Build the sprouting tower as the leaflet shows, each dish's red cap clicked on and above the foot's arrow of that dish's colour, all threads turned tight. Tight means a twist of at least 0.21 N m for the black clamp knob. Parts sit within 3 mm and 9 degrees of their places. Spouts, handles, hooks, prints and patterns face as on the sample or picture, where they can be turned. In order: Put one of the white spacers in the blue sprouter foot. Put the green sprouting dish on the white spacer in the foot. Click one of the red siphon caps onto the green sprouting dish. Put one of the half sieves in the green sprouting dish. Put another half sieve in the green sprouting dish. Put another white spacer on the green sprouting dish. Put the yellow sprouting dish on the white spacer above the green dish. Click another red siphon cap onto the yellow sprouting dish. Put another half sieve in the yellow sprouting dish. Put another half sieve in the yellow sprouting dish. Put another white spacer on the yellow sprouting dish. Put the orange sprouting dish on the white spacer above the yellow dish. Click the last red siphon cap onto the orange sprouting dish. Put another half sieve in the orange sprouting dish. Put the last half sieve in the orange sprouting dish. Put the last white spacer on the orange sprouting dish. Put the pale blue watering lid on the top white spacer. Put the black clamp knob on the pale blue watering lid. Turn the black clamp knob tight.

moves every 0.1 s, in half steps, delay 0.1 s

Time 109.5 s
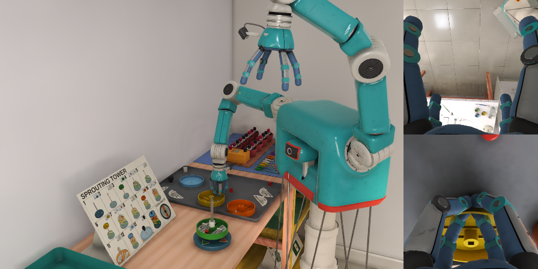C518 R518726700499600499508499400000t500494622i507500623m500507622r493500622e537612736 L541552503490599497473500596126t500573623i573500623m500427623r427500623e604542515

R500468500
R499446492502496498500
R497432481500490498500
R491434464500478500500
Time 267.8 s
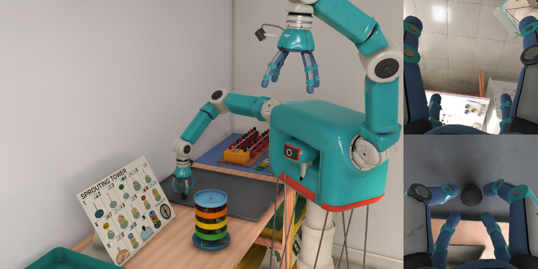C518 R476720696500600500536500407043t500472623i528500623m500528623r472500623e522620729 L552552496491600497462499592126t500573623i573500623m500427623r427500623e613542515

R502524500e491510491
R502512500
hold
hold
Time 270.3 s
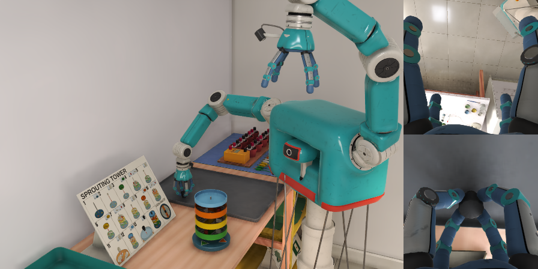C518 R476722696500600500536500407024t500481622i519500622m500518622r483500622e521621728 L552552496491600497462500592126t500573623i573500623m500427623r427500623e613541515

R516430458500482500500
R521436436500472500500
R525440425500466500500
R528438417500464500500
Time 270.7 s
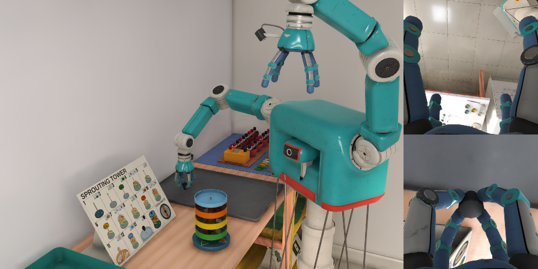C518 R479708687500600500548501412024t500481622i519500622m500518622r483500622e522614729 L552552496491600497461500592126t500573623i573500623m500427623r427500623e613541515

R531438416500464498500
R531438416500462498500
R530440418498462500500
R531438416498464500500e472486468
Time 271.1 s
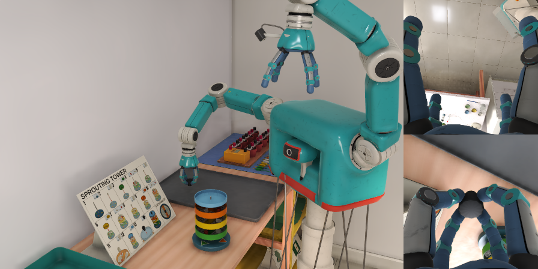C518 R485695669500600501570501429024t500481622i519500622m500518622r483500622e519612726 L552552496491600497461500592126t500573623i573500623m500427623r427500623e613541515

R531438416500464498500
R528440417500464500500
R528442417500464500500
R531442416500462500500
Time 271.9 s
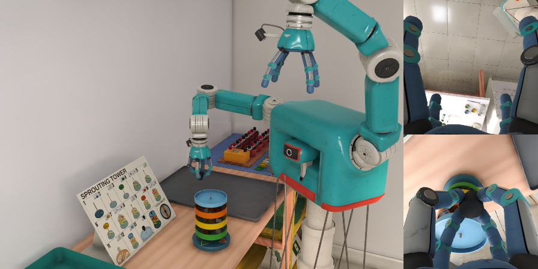C518 R497671632500600501597501477024t500481622i519500622m500518622r483500622e504608703 L552552496491600497461500592126t500573623i573500623m500427623r427500623e613542515

R534490408498466500500
R531498414500468500500
R524508435500476500500
R516516458500484500500
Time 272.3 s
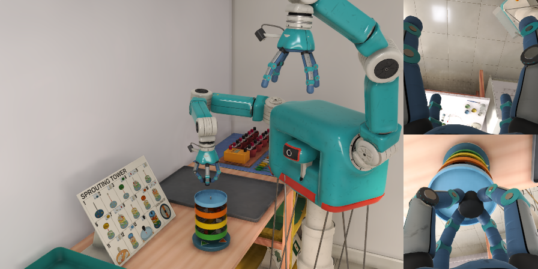C518 R504669612500600500600500503024t500481622i519500622m500518622r483500622e497609684 L552552496491600497462500592126t500573623i573500623m500427623r427500623e613542515

R509522479
R503522494498498500500
R502512500
R502502502
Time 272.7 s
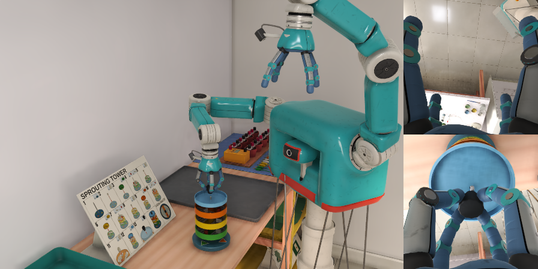C518 R506674606500600500599500510024t500481622i519500622m500518622r483500622e496612677 L552552496491600497462499592126t500573623i573500623m500427623r427500623e613542515

hold
hold
R502504500
R504510501502500502500
R504512501
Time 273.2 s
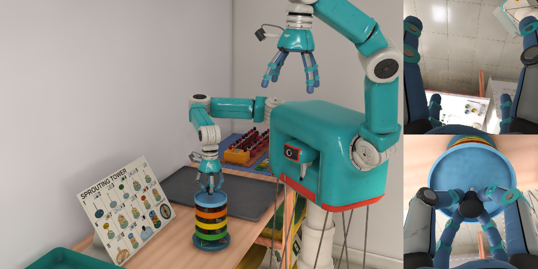C518 R506675606500600499599500510024t500481622i519500622m500518622r483500622e496613677 L552552496491600497462499592126t500573623i573500623m500427623r427500623e613542515

R504510501
R502510500
R502510502
R502512502
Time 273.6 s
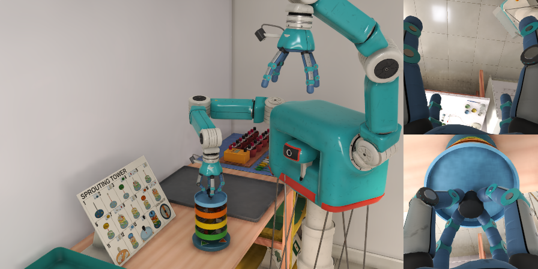C518 R506677605499600500599501510024t500481622i519500622m500518622r483500622e496614677 L552552496491600497461499592126t500573623i573500623m500427623r427500623e613542515

R500514502
R500516502
Ri479499489m501479488r522499487
R502514502
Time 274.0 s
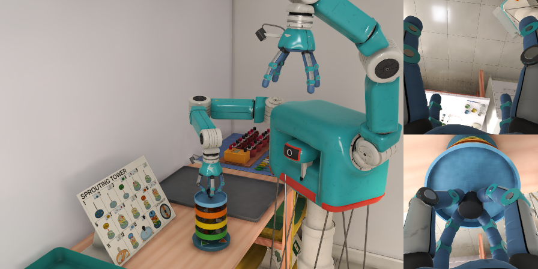C518 R506677605499600500599501510023t500481622i519500621m500518622r483500622e496614677 L552552496491600497462499592126t500573623i573500623m500427623r427500623e613542515

hold
R502512502
R502504502
R502494502
R502484502
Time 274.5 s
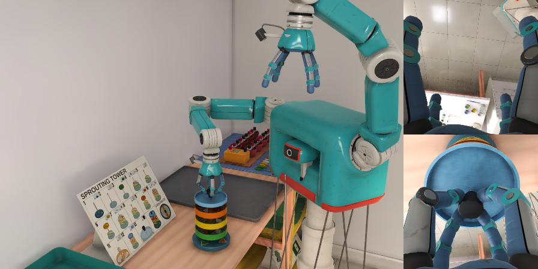C518 R506677605499600500599501510024t500481622i519500622m500518622r483500622e496614677 L552552496491600497461499592126t500573623i573500623m500427623r427500623e613542515

R502476502
hold
R502492500
hold
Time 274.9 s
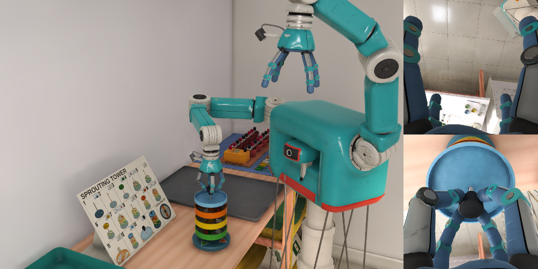C518 R506674606499600500599501510024t500481622i519500622m500518622r483500622e496613677 L552552496491600497462499592126t500573623i573500623m500427623r427500623e613542515

hold
R500504500i478500488m500478488
R500510500498500498500
R502512500
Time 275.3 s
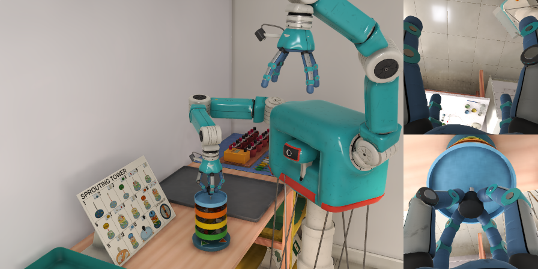C518 R506675606499600500599501510024t500481622i519500622m500518622r483500622e496613677 L552552496491600497462499592126t500573623i573500623m500427623r427500623e613542515

R502512500
R502510500
R502510500
R502512502
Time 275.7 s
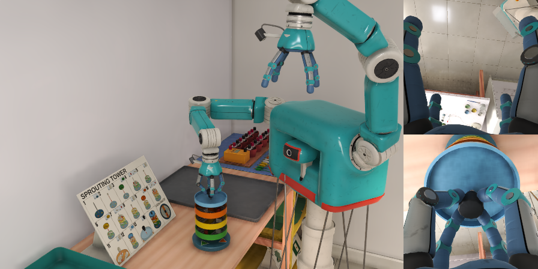C518 R506677605500600499599500510024t500481622i519500622m500518622r483500622e496615677 L552552496491600497462499592126t500573623i573500623m500427623r427500623e613542515

R500514502
R500516502
hold
hold
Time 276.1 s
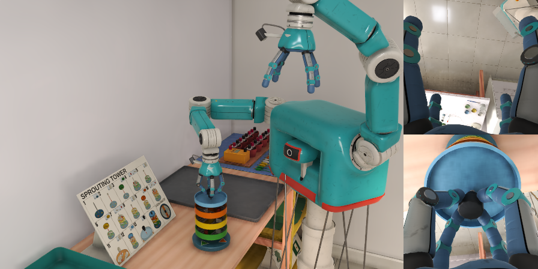C518 R506677605500600499599500510024t500481622i519500621m500518622r483500622e496615677 L552552496491599497462499592126t500573623i573500623m500427623r427500623e613542515

R502504502e500496498
R502494502
R502486502
R502478502
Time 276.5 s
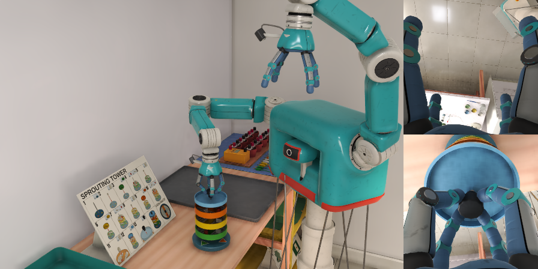C518 R506677605500600500599500510024t500481622i519500621m500518622r483500622e496614677 L552552496491600497462499592126t500573623i573500623m500427623r427500623e613542515

R502482500
R502490500
hold
hold
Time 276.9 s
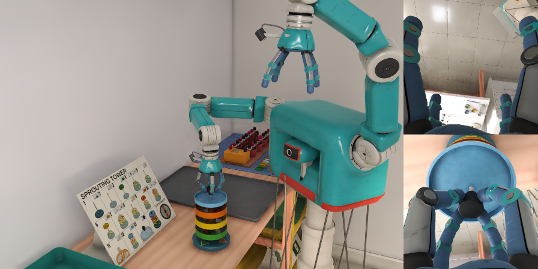C518 R506674606500600500599500510024t500481622i519500621m500518622r483500622e496612677 L552552496491600497461499592126t500573623i573500623m500427623r427500623e613542515

R502504502
R502510502
R502512502
R502512502500500502500
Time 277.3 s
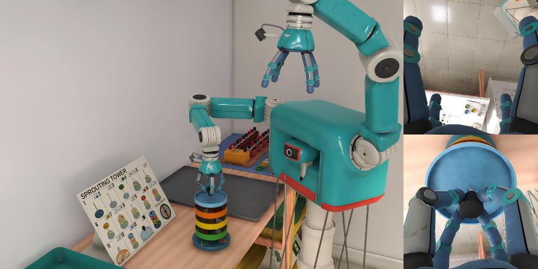C518 R506676606500600500599500510024t500481622i519500621m500518622r483500622e496613677 L552552496491600497462499592126t500573623i573500623m500427623r427500623e613542515

R502512500
R502510500
R500508500
R500506500
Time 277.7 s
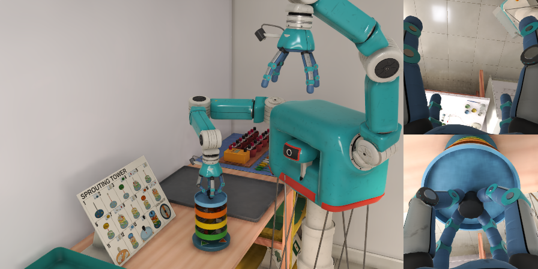C518 R506679606500600500599501510024t500481622i519500621m500518622r483500622e496615677 L552552496491600497462499592126t500573623i573500623m500427623r427500623e613542515

hold
hold
hold
R500502500500518500500
R500502500500540500500
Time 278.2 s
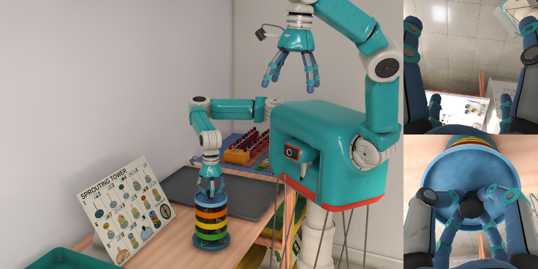C518 R506679606499600499599501510024t500481622i520500622m500518622r483500622e496615677 L552552496491600497462500592126t500573623i573500623m500427623r427500623e613542515

R500502500500564500500
R500502500500582500500
R500502500500594500500e498498498
R500502500500600500500
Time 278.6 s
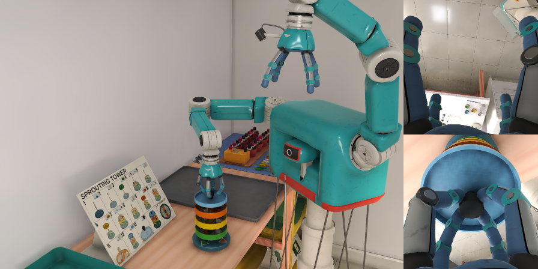C518 R506679606499600499595501468024t500481622i519500622m500518622r483500622e496616677 L552552496491600497462499592126t500573623i573500623m500427623r427500623e613542515

R500502502500600500500
R500502502500600498500
R502502500500602500500
R502502500500602500500
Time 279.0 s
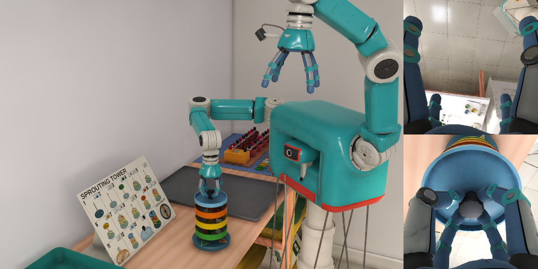C518 R506679606500600500548500412024t500481622i519500622m500518622r483500622e496616677 L552552496491600497462499592126t500573623i573500623m500427623r427500623e612542515

R502502502498602500500
R502502502498602500500
R502502500500602500500
R502502500500600500500t500514493i477500487r522500488e500502500
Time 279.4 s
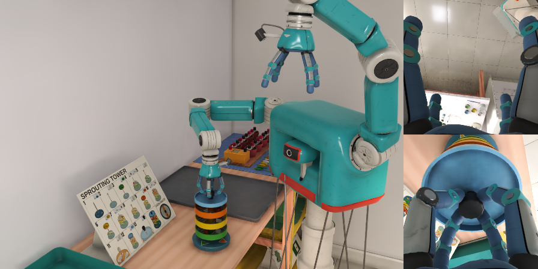C518 R506679606500600499474499403024t500481622i519500622m500518622r483500622e496617678 L552552496491600497462499592126t500573623i573500623m500427623r427500623e612542515

R504502501500602500500
R504502501498602500500
R504502501498602500500
R504502501500602500500
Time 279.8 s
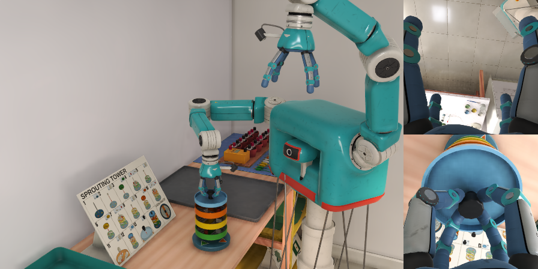C518 R506679606500600500415500447024t500481622i519500621m500518622r483500622e496617678 L552552496491600497462499592126t500573623i573500623m500427623r427500623e613541515

R504502501500602500500e500504500
R504502499500600502500
R504502499498596502500
R502502498498592500500
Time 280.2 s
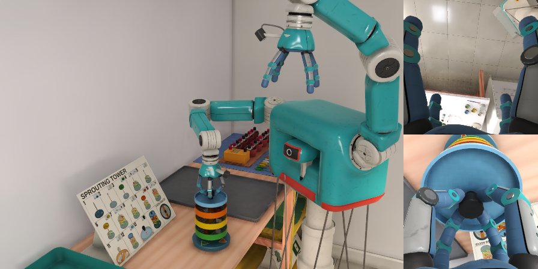C518 R506679606500600500402500519024t500481622i519500621m500518622r483500622e496618678 L552552496491600497461499592126t500573623i573500623m500427623r427500623e613541515

R502502498500574500500e500504502
R502502498500552500500 Le498502500
R502502498500528500500
hold
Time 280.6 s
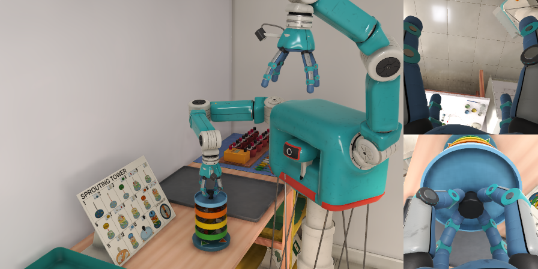C518 R506679606500600500426500567024t500481622i519500621m500518622r483500622e496619678 L552552496491600497461499592126t500573623i573500623m500427623r427500623e613541514

hold
hold
R502498498t500510495i482500491m501482491r517500491
R500492498500498500500t500504499i494500498m500494498r506500498
R501492496500480500500t500499500i501500500m500501500r499500500
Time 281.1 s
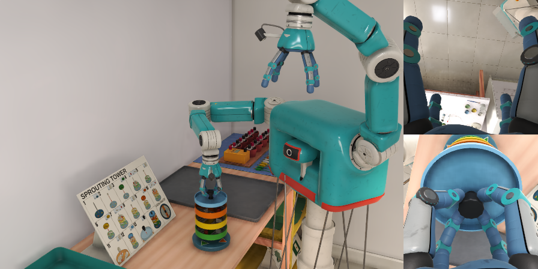C518 R506679606500600500428500570024t500481622i519500622m500518622r482500622e496619678 L552552496491600497462500592126t500573623i573500623m500427623r427500623e613542515

R500494498500458500500t500498500i502500500m500502500r498500500e498490498
R500494498500434500500t500497499i503500499m500503499r498500499 Le500500500
R502494498500414500500r499500499
R502496500500400500500t500499500i501500500
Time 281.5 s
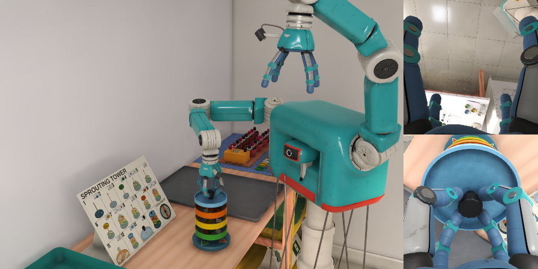C518 R506678606500600500408500538030t500478622i522500622m500521622r479500623e496618678 L552552496491600497462500592126t500573623i573500623m500427623r427500623e612542515

R502500502500394498500
R500498502500392498500
R502498500500392500500
R502498500500392500500t500499501i501500501m500502501r497500501
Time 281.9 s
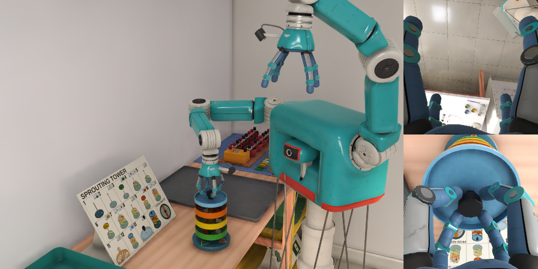C518 R506679606500600500408500461031t500478622i522500622m500522622r479500622e496618678 L552552496491600497462499592126t500573623i573500623m500427623r427500623e613542515

R502498500500392498500t500498501i502500501m500503501r496500501e500494502
R502496500500392498500i502500501
R502496500500392500500t500498500
R502498500500392500500i502500500
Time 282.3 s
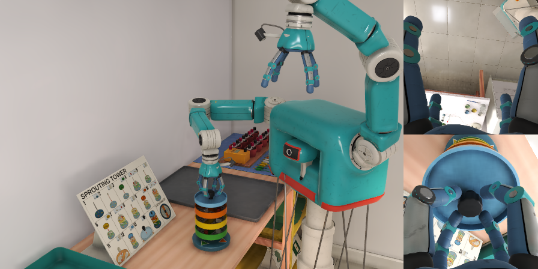C518 R506678606500600500464500407035t500476623i524500623m500524623r475500623e496617678 L552552496491600497462499592126t500573623i573500623m500427623r427500623e613541515

R500498500500392498500t500499500m500501500
R500498500500392498500i501500500e498494498
R502498500500392500500
R502496502500392500500
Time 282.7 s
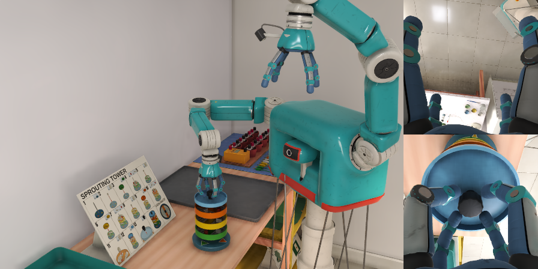C518 R506679606501600500543500410037t500475623i525500623m500525623r475500623e496616677 L552552496491600497461500592126t500573623i573500623m500427623r427500623e613542515

R502496502500392500500
R502498500500392500500
R502498500500392500500e500494498
R500498500500392500500
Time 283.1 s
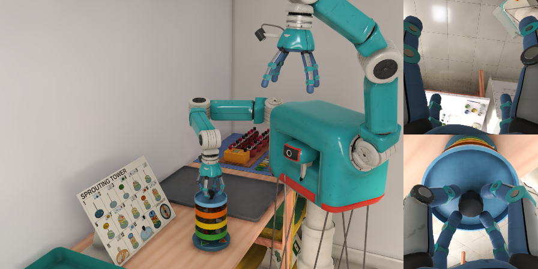C518 R506679606500600500595500469038t500475623i525500623m500525623r475500623e496616677 L552552496491600497462500592126t500573623i573500623m500427623r427500623e612542515

R500496500500392500500
R502498500500392498500
R502498502500394498500
R502498502500396500500e500494500
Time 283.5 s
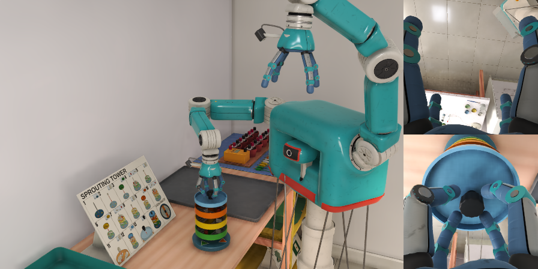C518 R506679606500600500588500548038t500475623i525500623m500525623r475500623e496616677 L552552496491600497462499592126t500573623i573500623m500427623r427500623e612542515

R502498500500404500500t500503500i497500500m500497500r504500500
R502496500500422500500t500504500i496500500m500496500r505500500
R502496500500446500500t500504500r505500500
R500498500500470500500t500504500i496500500m500496500r505500500
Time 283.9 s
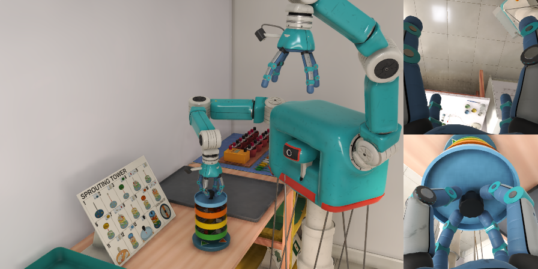C518 R506679606500600500542500591032t500478623i523500623m500523623r478500623e496615677 L552552496491600497462499592126t500573623i573500623m500427623r427500623e613542515

R500498500500492500500t500504500i496500500m500496500r505500500
R502498500500520500500t500504500i496500500m500496500r501500499
R502498500500544500500t500502500i501500500m500501500r500500499
R502500500500568502500t500505498i492500497m500491497r510500496
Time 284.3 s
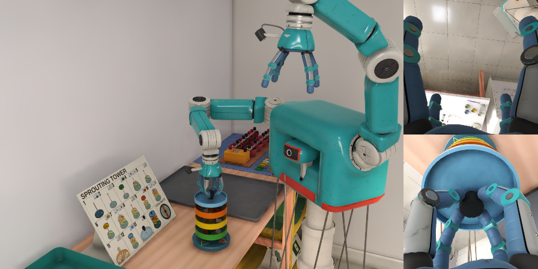C518 R506679606500600500544500590027t500481623i521500623m500521623r480500623e496615677 L552552496491600497462499592126t500573623i573500623m500427623r427500623e613542515

R502500502500588502500t500509495i485500492m500484492r517500492
R502500502500600500500t500510495i483500492m500483492r518500492e500498500
R502500502500606500500
R502500500500606502500i485500493r516500493
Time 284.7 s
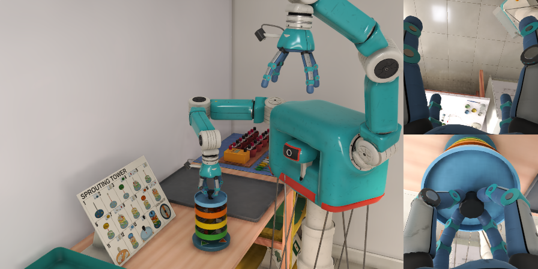C518 R506679606500600500590500543024t500482622i519500622m500520623r482500623e496615677 L552552496491600497462499592126t500573623i573500623m500427623r427500623e613542515

R502500500500608502500t500510495i484500492m500484492r517500492
R502500500500608500500t500512494i482500491m500481491r519500491
R502500500500608500500t500513493i479500489m500480489r521500489
R504500501500608500500t500514493m500479489
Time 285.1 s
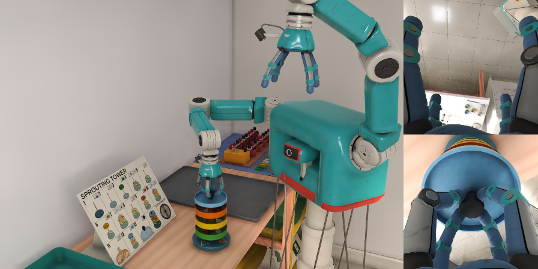C518 R506679606500600500594500465024t500482622i519500622m500519622r482500623e496616677 L552552496491600497461499592126t500573623i573500623m500427623r427500623e613542515

R504500501500608502500e500500500
R504500499500608502500
R502500498500608500500
R502500498500608500500
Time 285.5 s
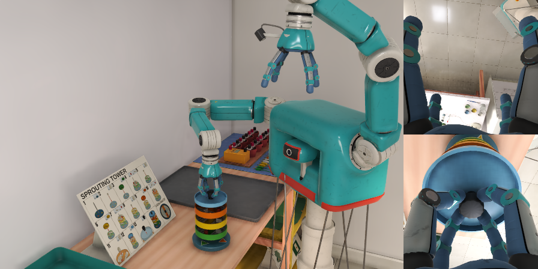C518 R506679606500600500539500408024t500482622i519500622m500519622r482500623e496616677 L552552496491600497462499592126t500573623i573500623m500427623r427500623e613541515

R502500498500608500500
R502500498498608502500e500500500
R502500498498608502500
R502500498500608500500
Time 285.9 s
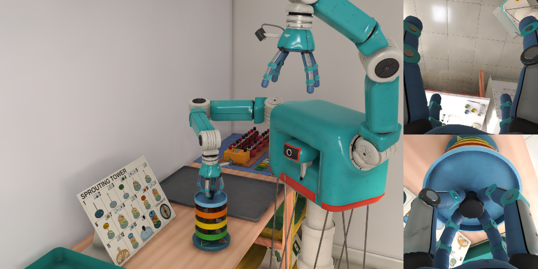C518 R506679606500600500460500408024t500482622i519500622m500519622r482500623e496617678 L552552496491600497461500592126t500573623i573500623m500427623r427500623e613542515

R503500496500608500500
R501500496500608502500
R500500498500608502500
R500500498498608502500e500498498
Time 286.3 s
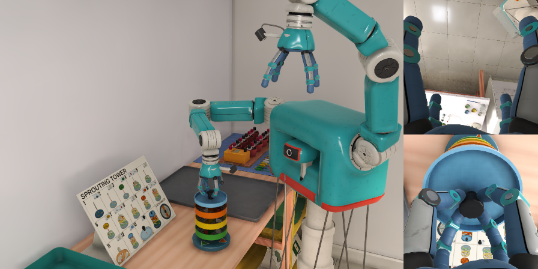C518 R506679606500600500406500466024t500482622i519500622m500519622r482500623e496618678 L552552496491600497462500592126t500573623i573500623m500427623r427500623e613542515

R500500498498608502500
R500500498500604500500
R500500498500596500500
R500500498500578502500
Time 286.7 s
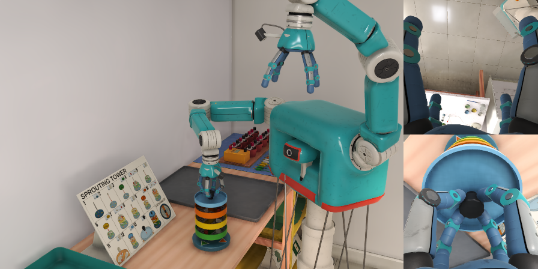C518 R506679606500600500409500542024t500482622i519500622m500519622r482500623e496618678 L552552496491600497462499592126t500573623i573500623m500427623r427500623e613542515

R500500498500556502500
R500500500500530500500
hold
hold
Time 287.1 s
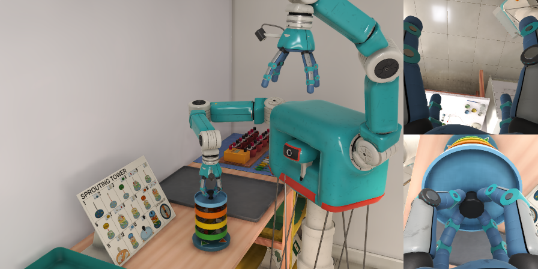C518 R506679606500600500429500571024t500483622i519500622m500519622r482500623e496619678 L552552496491600497462499592126t500573623i573500623m500427623r427500623e613542515

hold
R500498500t500507496i489500495m500489495r511500495
R500496500500496502500t500501500i499500500m500499500r501500500
R500496500500478502500t500498500i501500500m500501500r499500500
R500496500500458500500t500497500i503500500m500502500r498500500
R500496500500432500500t500497500i503500500m500503500r497500500
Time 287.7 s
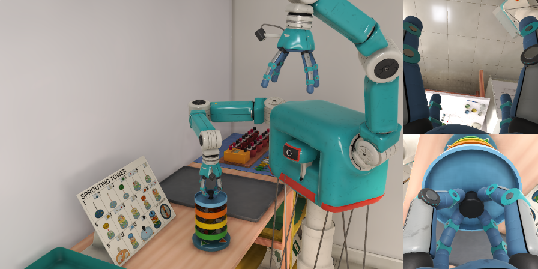C518 R506679606500600500425500566027t500481623i520500623m500521623r481500623e496619678 L552552496491600497462499592126t500573623i573500623m500427623r427500623e613542515

R500496500500412500500t500497500i504500500m500504500r497500500
R500498500500400498500i502500500m500502500r497500500
R502498500500396498500t500498500m500502500r497500500e500494500
R502498500500392500500t500498500i501500500r497500500
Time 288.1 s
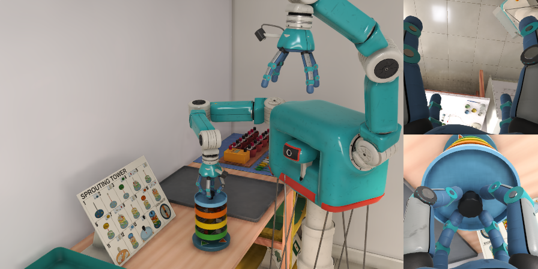C518 R506679606500600500401500512034t500477623i524500623m500524623r477500623e496619678 L552552496491600497461499592126t500573623i573500623m500427623r427500623e613542515

R502496500500392500500t500498500
R502498500500390498500i502500500m500501500
R500498500500392498500t500499500
R502498500500392500500e498492498
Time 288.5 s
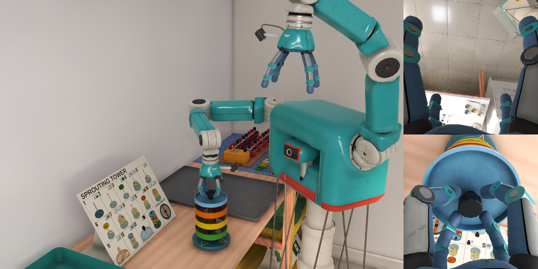C518 R506679606500600500424500436037t500475623i525500623m500525623r475500623e496618678 L552552496491600497461499592126t500573623i573500623m500427623r427500623e613541515

R502496500500392500500i500500501 Le498502500
R502496500500392498500
R500496500500392500500
R502500502500392500500
